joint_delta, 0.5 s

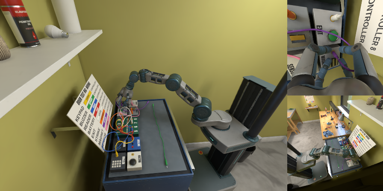R joints 8 29 47 50 -22 59 38, 751 -317 1028, 42 -7 -90, 53 -79 31, 39, tips 0 -28 157, 30 0 157, 0 30 158, -28 0 157. Torso joints 595. Base. Camera 771 561 1676, -19 -81 -55, -97 23 -1

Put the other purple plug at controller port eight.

R493527448543463476517503t500498501i500500500m500500500r499500501
